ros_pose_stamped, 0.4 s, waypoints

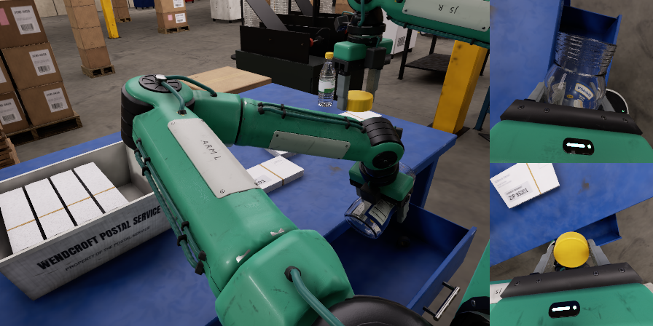R 638 146 1144, -1 1 -100, 51 -86 -1, 65. L 543 84 933, 30 -27 -91, -69 -73 -1, 77. Camera -37 312 1392, 85 10 -51, 9 -99 -5
right_pose: {position: {x: 0.6377, y: 0.1461, z: 1.1439}, orientation: {x: -0.964, y: -0.266, z: 0.002, w: 0.003}}
right_gripper: {position: 0.0645}
left_pose: {position: {x: 0.5428, y: 0.0836, z: 0.9328}, orientation: {x: 0.908, y: -0.363, z: 0.195, w: 0.070}}
left_gripper: {position: 0.0772}

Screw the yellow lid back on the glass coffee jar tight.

right_pose: {position: {x: 0.6374, y: 0.1462, z: 1.1443}, orientation: {x: -0.964, y: -0.266, z: 0.002, w: 0.003}}
right_gripper: {position: 0.0548}
left_pose: {position: {x: 0.5878, y: 0.0966, z: 0.9702}, orientation: {x: 0.841, y: -0.331, z: 0.402, w: 0.148}}
left_gripper: {position: 0.0673}
